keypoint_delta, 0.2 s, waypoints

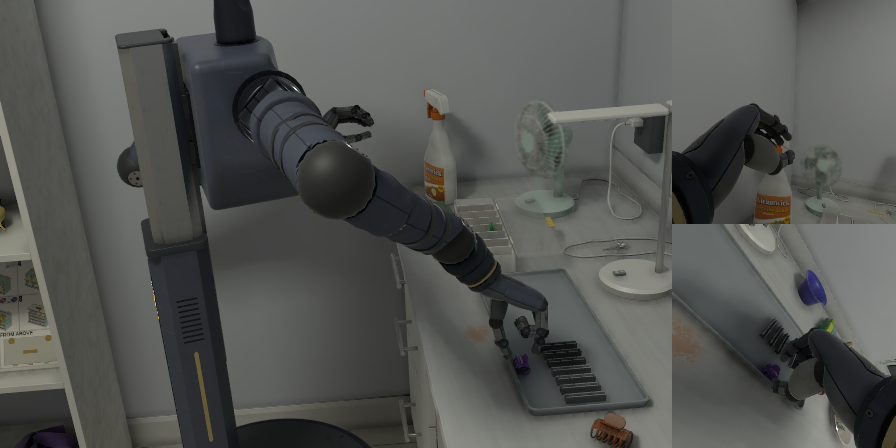R 239 707 1098, 3 98 -21, 99 0 15, 18, tips 15 24 124, 15 70 126, 6 43 74, -10 40 66, -21 40 59. L 28 521 1758, 98 13 -16, -20 86 -48, 15, tips 15 -32 124, 21 -62 125, 4 -62 125, -13 -62 121, -28 -64 109. Base. Camera 753, -3 39 92, 100 8 0

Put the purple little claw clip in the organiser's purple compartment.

R500514502496500499504500501t500500500i500500500m500500500r500500500l500500500 L499500499500504498502497503t501500500m500500500r500500501l500500500 B500500500
